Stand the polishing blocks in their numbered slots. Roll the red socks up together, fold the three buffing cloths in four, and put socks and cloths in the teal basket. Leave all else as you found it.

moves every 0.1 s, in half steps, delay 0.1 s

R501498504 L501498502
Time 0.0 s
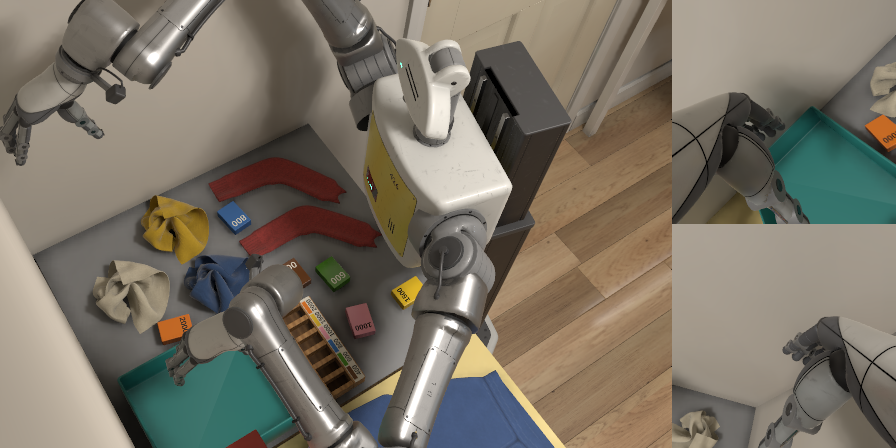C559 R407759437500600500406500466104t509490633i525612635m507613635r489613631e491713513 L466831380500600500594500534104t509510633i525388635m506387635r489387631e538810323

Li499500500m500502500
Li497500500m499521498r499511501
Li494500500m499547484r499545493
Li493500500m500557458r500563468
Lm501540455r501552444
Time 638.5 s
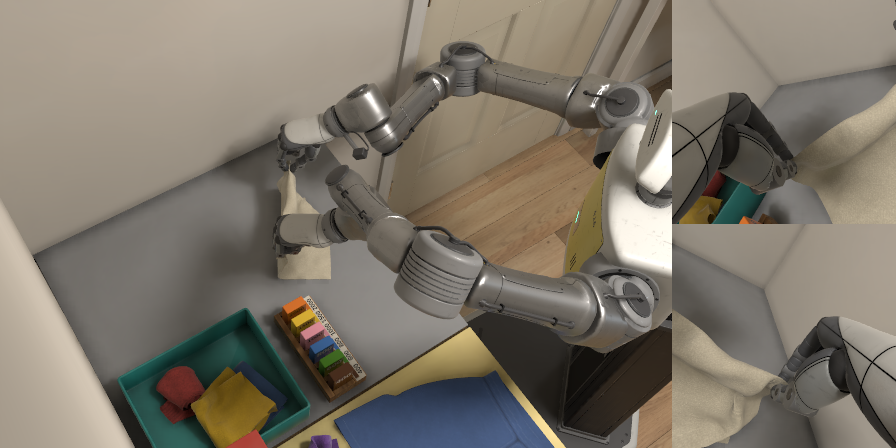C559 R497850496479598499402479495000t518544633i517560634m507548568r489547560e592834557 L496851446479598501598521493000t518456633i518442634m507452568r489454560e553749379

R521444499501500489500t501517493 L522444501500500487500t501485494
R523446499502500489500t501517493 L523448499500500487500t501485494
R523446499502500487500t501517493 L523448499498500488500t501485494
R523448501500500487500t501517493 L523448499498500488500t501485494
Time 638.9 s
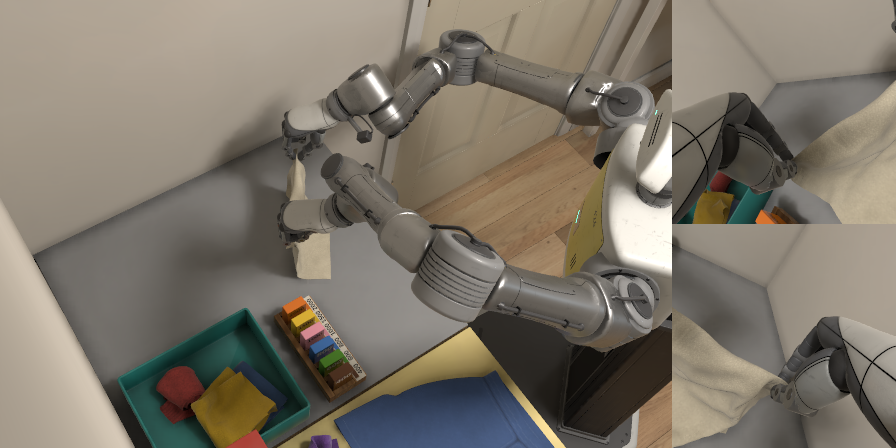C559 R501838496488599499401488495000t518544633i517560634m507548568r489547560e589826557 L501838446489599501599511493000t518456633i518442634m507452568r489454560e558743375

R525448500501500489500t501517493 L525448500499500490500t501485494
R528448501501500491500t501517493 L530450501499500492500t501485494
R532450500t501517493 L532450500500500494500t501485494
R534452501501500496500t501517493 L534454499500500494500t501485494
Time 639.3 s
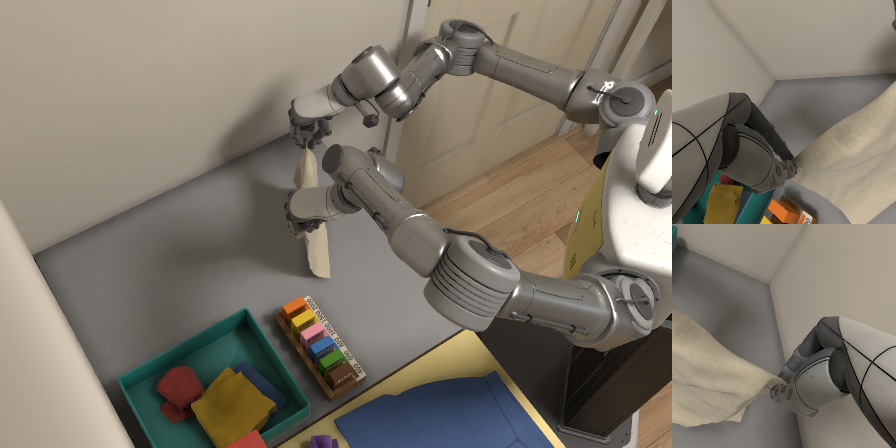C559 R506828496496600500400496495000t518544633i517560634m507548568r489547560e587818557 L506828446496600500600504493000t518456633i518442634m507452568r489454560e562739370

R534454499t501517493 L534454501t501485494e520482491
R534452499499500496500t501517493 L534454501499500496500t501485494e521480493
R532458500t501517493 L532458500t501485494e516484492
R525468500501500497500t501517493 L525468500t501485494e509492495
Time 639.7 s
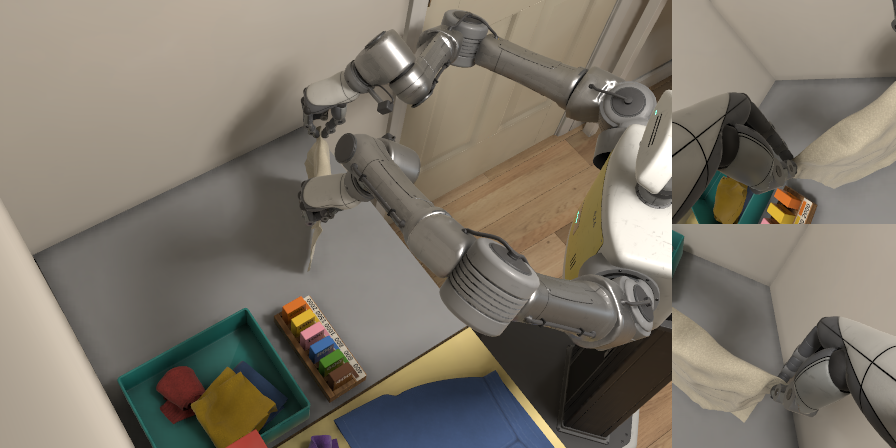C559 R513819496498600500400498495000t518544633i517560634m507548568r489547560e588812558 L513819446499600500600501493000t518456633i518442634m507452568r489454560e567735367

R516480499501500497500t501517493 L515482499499500498500t501485494e504496499
Rt501517493 L506492500t501485494
Rt501517493 Lt501485494
Rt501517493 Lt501485494
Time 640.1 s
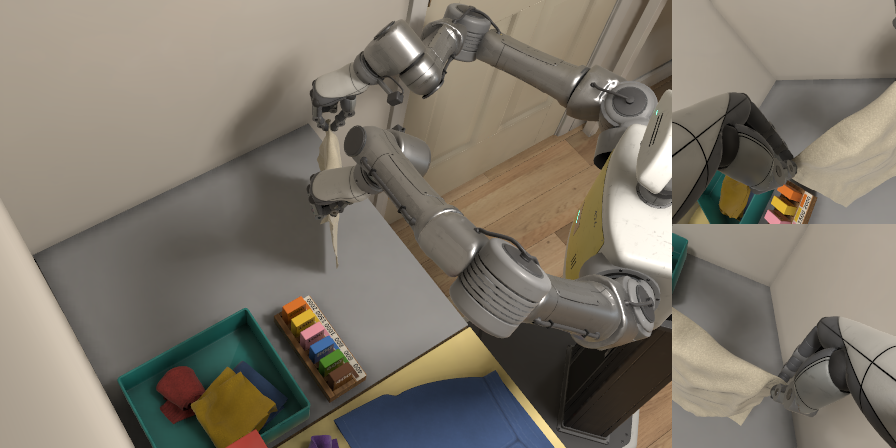C559 R516814496500600500400500495000t518544633i517560634m507548568r489547560e588809559 L516814446500600500600500493000t518456633i518442634m507452568r489454560e569733366

Rt501517493 Lt501485494
Rt501517493 Lt501485494
Rt501517493 Lt501485494
Rt501517493 Lt501485494
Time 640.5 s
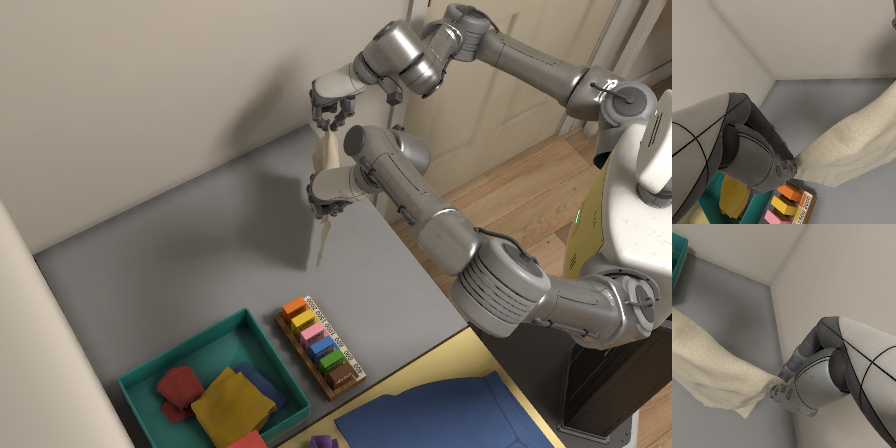C559 R516814496500600500400500495000t518544633i517560634m507548568r489547560e588809558 L516814446500600500600500493000t518456633i518442634m507452568r489454560e569733366

Rt501517493 Lt501485494
Rt501517493 Lt501485494
Rt501517493 Lt501485494
Rt501517493 Lt501485494
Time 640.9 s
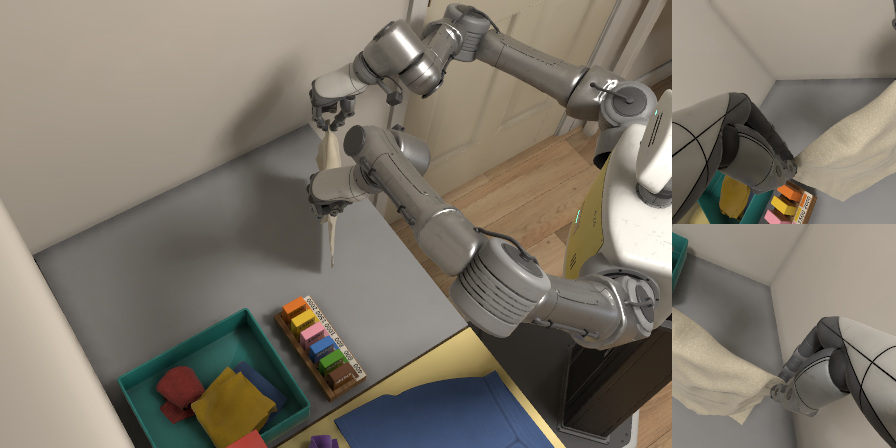C559 R516814496500600500400500495000t518544633i517560634m507548568r489547560e588809558 L516814446500600500600500493000t518456633i518442634m507452568r489454560e569733366

Rt501517493 Lt501485494
Rt501517493 Lt501485494
Rt501517493 Lt501485494
Rt501517493 Lt501485494
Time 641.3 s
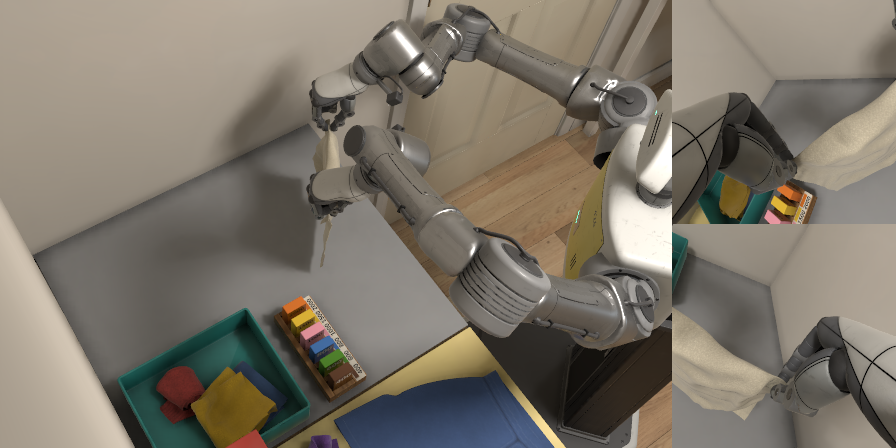C559 R516814496500600500400500495000t518544633i517560634m507548568r489547560e588809558 L516814446500600500600500493000t518456633i518442634m507452568r489454560e569733366

Rt501517493 Lt501485494
Rt501517493 Lt501485494
Rt501517493 Lt501485494
Rt501517493 Lt501485494
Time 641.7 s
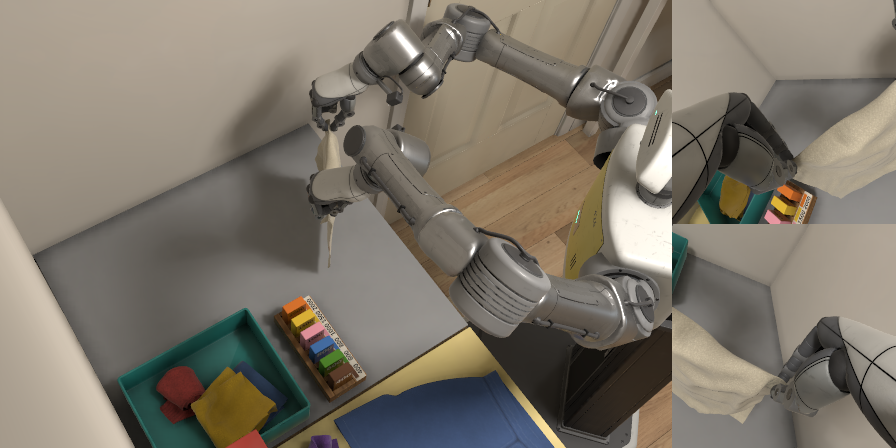C559 R516814496500600500400500495000t518544633i517560634m507548568r489547560e588809558 L516814446500600500600500493000t518456633i518442634m507452568r489454560e569733366

Rt501517493 Lt501485494
Rt501517493 Lt501485494
Rt501517493 Lt501485494
Rt501517493 Lt501485494
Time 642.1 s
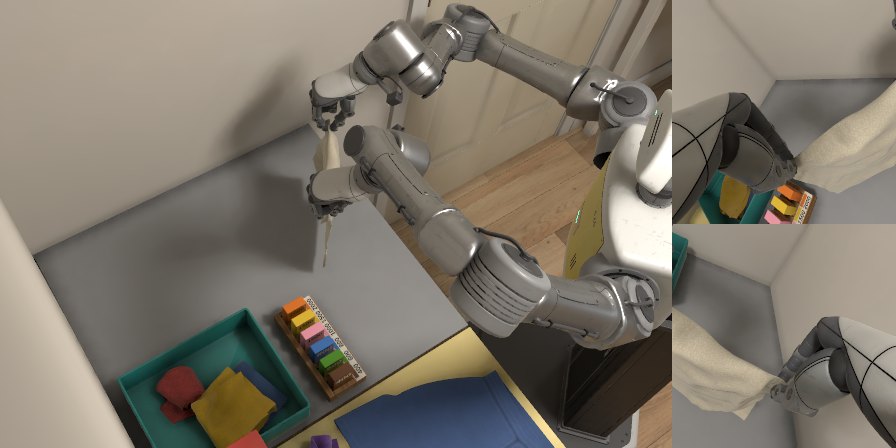C559 R516814496500600500400500495000t518544633i517560634m507548568r489547560e588809558 L516814446500600500600500493000t518456633i518442634m507452568r489454560e569733366

Rt501517493 Lt501485494
Rt501517493 Lt501485494
Rt501517493 Lt501485494
Rt501517493 Lt501485494
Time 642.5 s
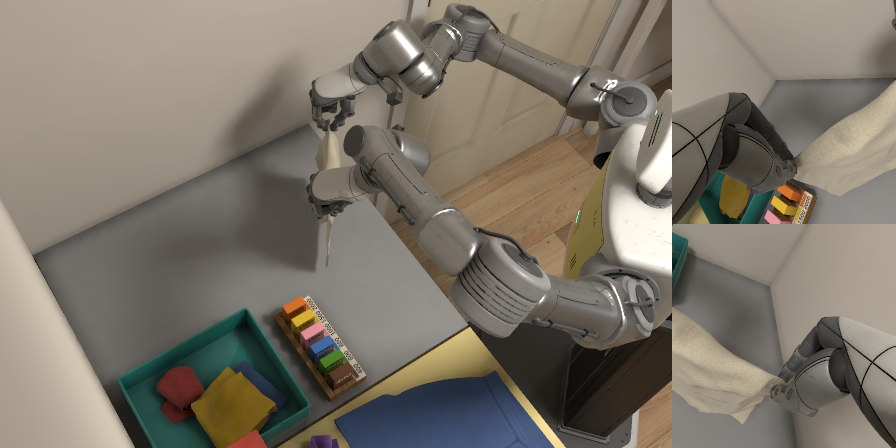C559 R516814496500600500400500495000t518544633i517560634m507548568r489547560e588809558 L516814446500600500600500493000t518456633i518442634m507452568r489454560e569733366

Rt501517493 Lt501485494
Rt501517493 Lt501485494
Rt501517493 Lt501485494
Rt501517493 Lt501485494
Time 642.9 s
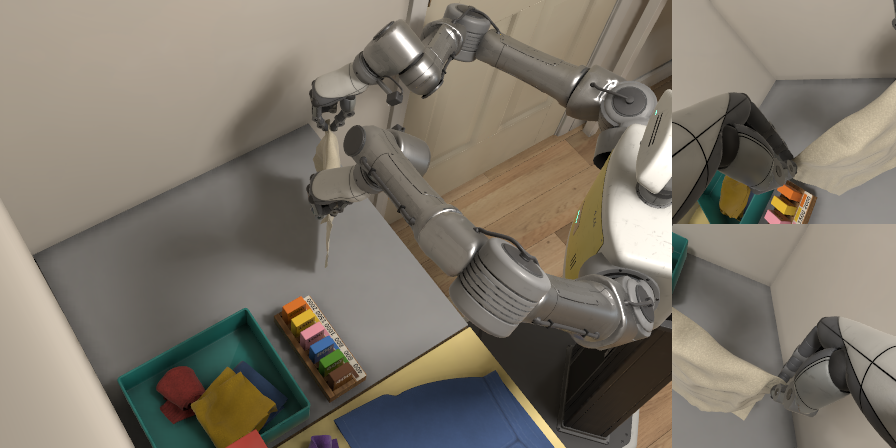C559 R516814496500600500400500495000t518544633i517560634m507548568r489547560e588809558 L516814446500600500600500493000t518456633i518442634m507452568r489454560e569733366

Rt501517493 Lt501485494
R508504499500504500500t501517493 L508500499500502500500t501485494
R516512499500506500500t501517493 L516504499t501485494
R525520498500510500500t501517493e507510508 L525508498500504500500t501485494
